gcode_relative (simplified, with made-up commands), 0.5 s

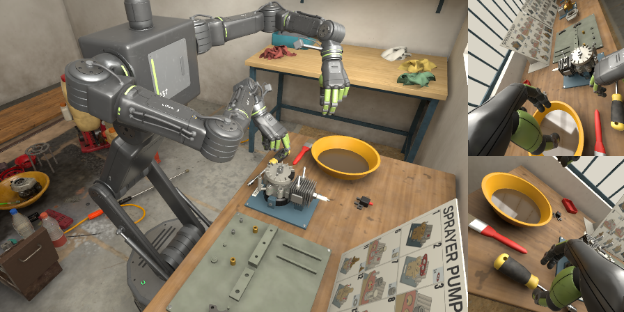R 368 151 888, 0 3 -100, 98 -19 0, 45, tips 15 16 124, 24 76 126, 6 76 125, -10 40 66, -21 39 60. L 491 251 1030, 0 -1 -100, -46 89 -1, 46, tips 15 -16 124, 24 -77 125, 7 -78 125, -10 -40 66, -21 -39 59. Base. Camera 627 -635 1476, -37 71 -60, 89 45 -2

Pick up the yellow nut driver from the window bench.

T1 G91 G1 X-2.0 Y1.8 Z-20.7 A0.1 B-0.1 C-2.1 S41.5
T1 M100 (thumb) 0.0 1.2 0.3
T1 M100 (index) 0.0 1.1 0.3
T1 M100 (middle) 0.0 1.0 0.3
T1 M100 (little) -0.3 0.3 0.9
T2 G91 G1 X0.0 Y-0.4 Z0.1 A0.0 B0.0 C0.0 S46.2
